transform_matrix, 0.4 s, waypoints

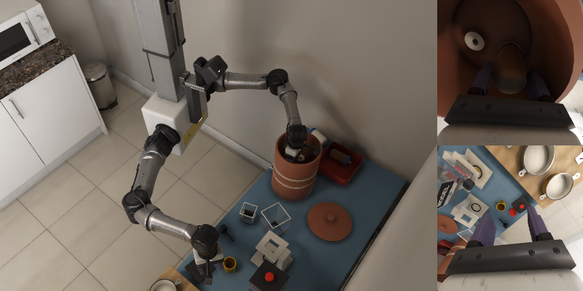R 511 -625 1118, 9 -11 -99, -77 -64 0, 58. L 591 44 987, 0 0 -100, -12 -99 0, 58. Base. Camera 816 -1030 2432, -31 54 -78, 89 45 -5
right matrix: 0.636 -0.766 0.089 0.511 -0.759 -0.643 -0.107 -0.625 0.139 0.001 -0.990 1.118; gripper: 0.058
left matrix: 0.992 -0.123 0.000 0.591 -0.123 -0.992 -0.004 0.044 0.001 0.004 -1.000 0.987; gripper: 0.058
base: 0.000 0.000 0.000

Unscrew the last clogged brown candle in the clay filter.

left matrix: 0.948 -0.317 0.001 0.592 -0.317 -0.948 0.004 0.044 0.000 -0.005 -1.000 0.987; gripper: 0.018
